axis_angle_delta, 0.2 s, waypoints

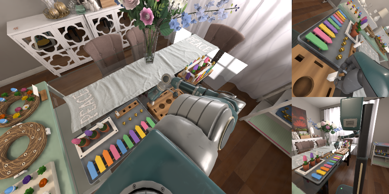R 298 -338 83, 10 -2 -99, 19 98 0, 9, tips 15 30 124, 15 64 125, 7 45 63, -10 42 56, -22 42 51. Base. Head -46 60. Camera 97 -53 755, 34 -35 -87, -72 -69 0

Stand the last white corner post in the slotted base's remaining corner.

position: 0.1 0.1 2.3; rotation: -0.47 -0.87 -0.11 0.1; gripper: 1.4; thumb: 0.0 -0.3 0.0; index: 0.0 0.1 0.0; middle: 0.0 0.0 0.4; ring: 0.0 -0.1 0.4; little: 0.1 -0.2 0.2
base: 0.0 0.0 0.0
